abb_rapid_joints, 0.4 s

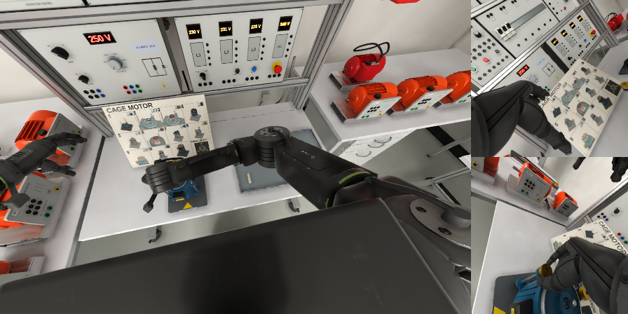R joints 59 -4 -95 95 29 -67 56, 358 216 178, -1 0 -100, 64 76 0, 15, tips 14 21 105, 12 59 105, 6 38 58, -8 35 53, -18 34 47. L joints -27 51 39 123 84 -54 -22, 429 382 337, 38 -18 -91, -82 38 -42, 81, tips 13 10 103, 18 -89 104, 3 -90 105, -11 -90 102, -24 -88 86. Torso joints 797. Base. Camera 118 -11 721, 49 -10 -86, -20 -98 0
T_ROB_R: MoveAbsJ [58.7,-3.9,-94.5,94.7,29.1,-67.4,55.8], vmax, fine, tool0;
T_ROB_R: g_MoveTo 15.3;
T_ROB_R: Set_thumb [13.8,20.5,105.3];
T_ROB_R: Set_index [12.3,59.2,105.3];
T_ROB_R: Set_middle [5.8,37.7,58.4];
T_ROB_R: Set_ring [-8.0,34.5,52.8];
T_ROB_R: Set_little [-18.2,34.1,46.7];
T_ROB_L: MoveAbsJ [-26.6,51.3,39.2,123.0,83.9,-53.9,-21.8], vmax, fine, tool0;
T_ROB_L: g_MoveTo 80.6;
T_ROB_L: Set_thumb [12.7,10.3,103.3];
T_ROB_L: Set_index [17.7,-89.0,104.3];
T_ROB_L: Set_middle [3.3,-89.5,105.3];
T_ROB_L: Set_ring [-10.6,-90.1,102.1];
T_ROB_L: Set_little [-23.6,-87.9,85.7];
Set_torso [797.3];
Set_base [0.0,0.0,0.0];

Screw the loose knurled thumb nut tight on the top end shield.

T_ROB_R: MoveAbsJ [58.7,-3.9,-94.5,94.6,29.1,-67.4,55.8], vmax, fine, tool0;
T_ROB_R: g_MoveTo 6.4;
T_ROB_R: Set_thumb [-2.4,27.7,104.5];
T_ROB_R: Set_index [27.4,52.5,105.0];
T_ROB_R: Set_middle [5.8,37.7,57.7];
T_ROB_R: Set_ring [-8.1,34.5,52.9];
T_ROB_R: Set_little [-18.0,34.1,46.3];
T_ROB_L: MoveAbsJ [-26.5,51.4,39.1,123.0,83.9,-53.9,-21.8], vmax, fine, tool0;
T_ROB_L: Set_thumb [12.6,10.3,103.3];
Set_base [-0.2,0.1,0.0];
